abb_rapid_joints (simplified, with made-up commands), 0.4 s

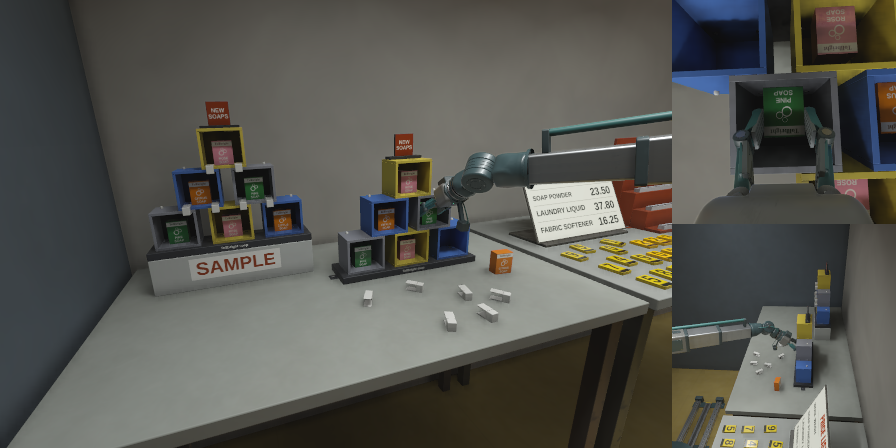R joints -31 83 139 140 -42 -39 53, 868 376 173, 83 1 -56, -1 100 0, 50. Torso joints 706. Base. Camera 75 904 400, 92 -27 -27, -30 -95 -4
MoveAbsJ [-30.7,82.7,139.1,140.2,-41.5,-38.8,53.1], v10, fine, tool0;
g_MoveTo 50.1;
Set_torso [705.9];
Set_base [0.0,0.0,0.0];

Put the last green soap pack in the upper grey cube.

MoveAbsJ [-30.7,82.6,139.4,140.4,-41.7,-38.8,53.3], v10, fine, tool0;
g_MoveTo 65.1;
Set_base [0.0,0.2,0.0];
